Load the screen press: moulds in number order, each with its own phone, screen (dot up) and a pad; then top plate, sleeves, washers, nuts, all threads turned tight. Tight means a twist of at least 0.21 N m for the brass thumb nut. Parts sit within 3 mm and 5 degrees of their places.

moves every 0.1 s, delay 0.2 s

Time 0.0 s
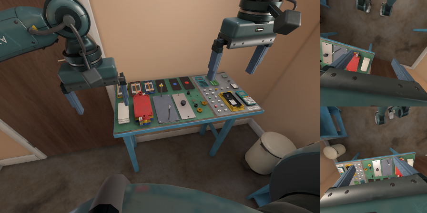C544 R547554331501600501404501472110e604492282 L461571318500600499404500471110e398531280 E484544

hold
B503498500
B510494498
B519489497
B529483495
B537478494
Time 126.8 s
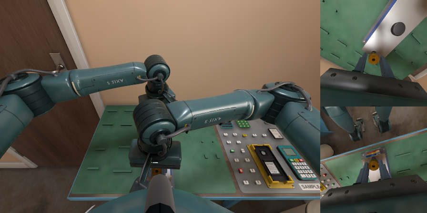C543 R497604289500600500401500516027e569557310 L497603335500600500415500448037e427551310 E500543

R499501501501557500500 L500501500499444500500
R499501501501557500500 L499500500499444500500
R499501501501557500500 L500500500500444500500
R499501501501556500500e497498500 L500500500500444500500
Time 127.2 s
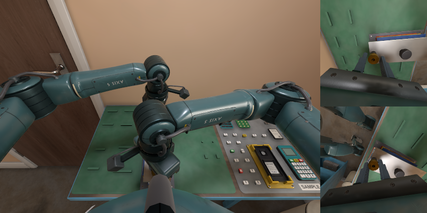C543 R497604289500600500446500584027e569557310 L497603335500600500482499402037e427553309 E500543

R499501501501557500500e500490502 L500501500500444499500
R499501501501557499500 L500500500500444499500
R499501501501557499500 L500500501500444500500
R499501501502556500500 L500500501500445500500
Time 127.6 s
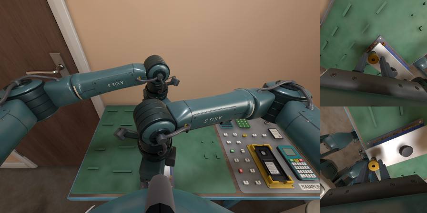C543 R497604289500600499526501597027e569556310 L497603335500600500561500421037e427555309 E500543

R499501501502557500500 L500500500500445500500
R499501501501556500500e498496500 L500500500500445500500
R499501501501556500500 L500500500500444499500
R499501501501557500500 L499500500500444499500
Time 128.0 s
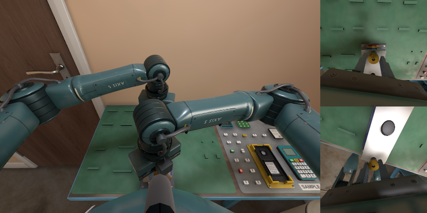C543 R497604289500600499589501546027e569558310 L497603335500600500600500491037e427557309 E500543

R499501501501557499500 L499501500499444500500
R499501501501557499500 L500500500499444500500
R499501501501557499500 L500500500500444500500
R499501501501551499510 L500500500500450500480
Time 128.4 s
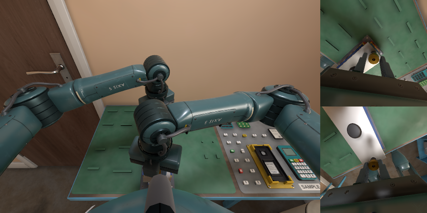C543 R497604289500600499594500465027e569558310 L496603335500600500573500568037e427559308 E500543

R499501501501519500500 L500500500500482500500
R499501501500484500500 L500500501500516500500
R500500500500460500500 L499500500500540500500
R500500500500449500500e501487503 L499500500500551500500
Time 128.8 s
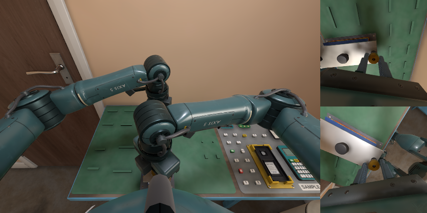C543 R497605289499600500568500427037e569561309 L497603335500600500535500594029e428561308 E500543

R500500500500445499500 L499500500500555500500
R500500500500444499500 L500500500501556500500
R500500500499444500500 L500500500501556501500
R501500500499444500500 L500500500501556501500
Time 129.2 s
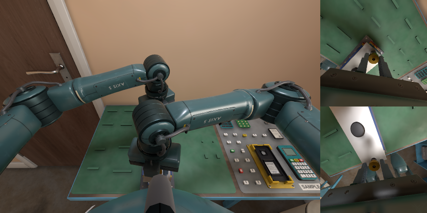C543 R497604289500600500600500493037e568556310 L497603335500600500590500545028e427559308 E500543

R500500500499445500500 L500500500500556500500
R500500500499444500500 L500500500500557500500
R500500500500444500500 L500500500500556501500
R500500500500444500500 L500501500500555501500
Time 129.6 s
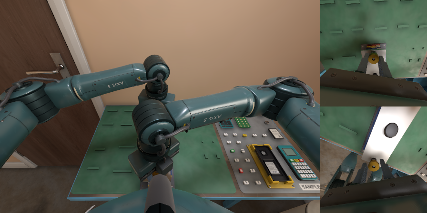C543 R497604289500600499572500569037e568554311 L497603335500600500593500463028e427556309 E500543

R500500500499444500500 L500500500501556500500
R500500500499445500500 L501500500500556500500
R500500500499445500500 L501500500500556500500
R501500500499444500500 L501500500501556500500
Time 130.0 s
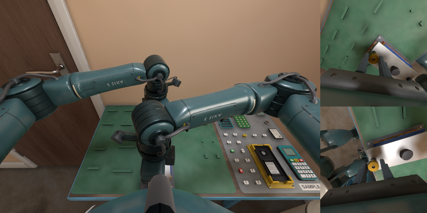C543 R497604289501600500497500600037e568551311 L496603335500600500535500406028e427554309 E500543

R500500500499444500500 L501500500500556500500
R500500500500444500500 L501500500500556500500
R500500500500444500500 L500500499500556500500
R500500500499444500500 L500501499500556500500
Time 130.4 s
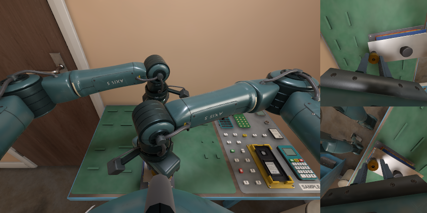C543 R497604289500600500424500565037e569550311 L497603335500600500454500411028e427552309 E500543

R500500500499445500500e500493500 L500501499500556500500
R500500500499444500500 L500501499500556500500
R500500500500444500500 L500501499500556501500
R500500500500444500500 L500501499501556501500
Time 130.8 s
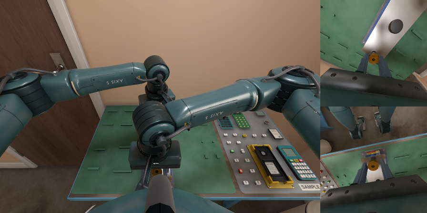C543 R497605289500600500401500487037e569548311 L497604335500600500403500474028e426551309 E500543

R500500500499445500500 L500500500500556500500
R500500500499445500500 L500500500500555501500
R500500500500449500500 L500500500501551501500
R500500500500458500480 L500500500500542500510
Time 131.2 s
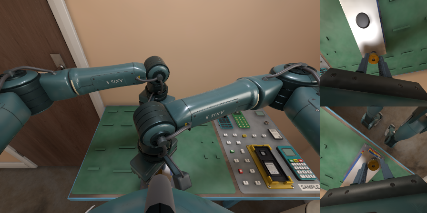C543 R497605289499600500443500418037e569546311 L497604335500600500416500554027e426549310 E500543

R500500500500488500500 L500500500500512500500
R500500500500519500500 L500500500501481500500
R501500501500540499500 L500500500501460500500
R501500500501551499500 L500500501500450500500
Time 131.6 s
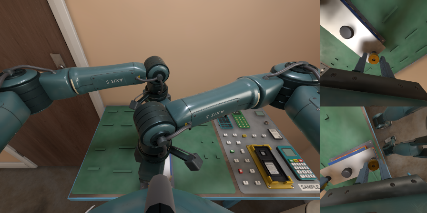C543 R497605289499600500477500403028e569545312 L497604335500600499442501581037e426549310 E500543

R501500500501556500500 L500500500499445500500
R500500500501555500500 L500501500499444500500
R500500500501556500500 L500500500500444500500
R500500500501556500500 L500500500500444500500
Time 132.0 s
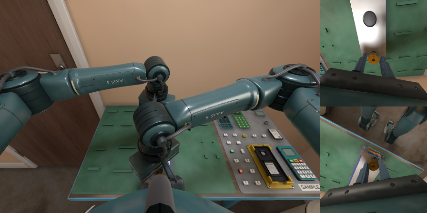C543 R497605289500600500417500445027e569547311 L497604335500600500402500520037e426550310 E500543

R500500500501556500500 L500500500500444499500
R499500500501555500500 L500500500500445499500
R499500500501556500500 L500500500500444500500
R499500500501556500500 L500500500500444500500
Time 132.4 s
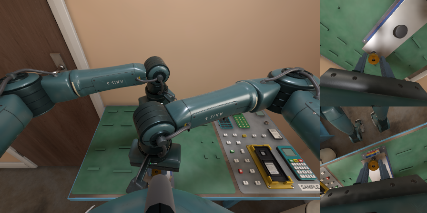C543 R497605289500600500403500524027e569549311 L497604335500600500420500440037e426551309 E500543

R499500500501556500500 L500500500500444500500
R499500500501556500500 L499500500500444499500
R498500500502556500500 L500500500500445499500
R498500501502556500500 L500500500500445500500
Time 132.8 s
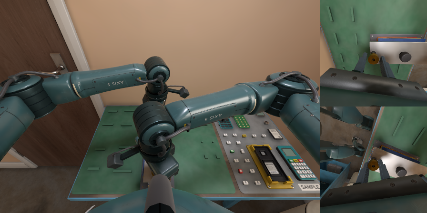C543 R497605289501600499453501588027e569551311 L497604335500600500490500400037e427552309 E500543

R498500501502555500500 L500500500500444500500
R498500501502555501500 L499500500500444499500e500509499
R498500501502556501500 L499500500500445499500
R498500501502556500500 L500500500499445500500
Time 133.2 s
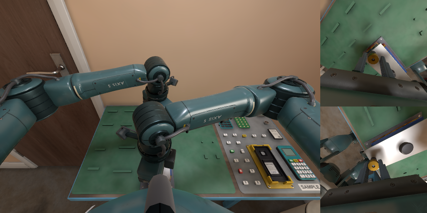C543 R497605289501600499534501594027e569553311 L497604335500600500567500426037e427554309 E500543

R498500502502556500500 L500500500499444500500
R498500502501556500500 L500500500500444500500
R498500502501556500500 L500500500500444500500
R499500502502556500500 L500500500500444499500
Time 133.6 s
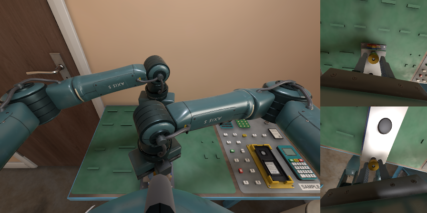C543 R497605289500600499593500538027e569556310 L496603335500600500600500500037e427557309 E500543

R499500502502556500500 L500501501500444499500
R499500502501552499500e498502500 L500500500500449500500
R499500502501533500500 L500500500500467500500
R499500502501512500500
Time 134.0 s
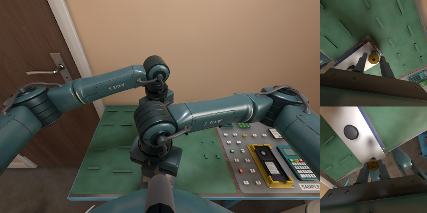C543 R497605289500600499591500458027e569559310 L497603335500600500568500574037e427559308 E500543

hold
hold
R499500502501522500500 L500500500499478500500
R499500502501539500510 L500500500499461500480
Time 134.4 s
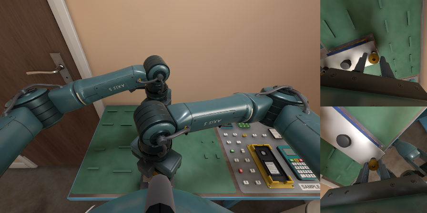C543 R497605289499600499581500441027e569559310 L497603335500600500552500585037e428560308 E500543

R500500502501517500500 L500501500500483500500
R500500502501483500500 L500500501500517500500
R500500500500460499500 L500500500500540500500
R500500499500449499500 L500500500501551500500
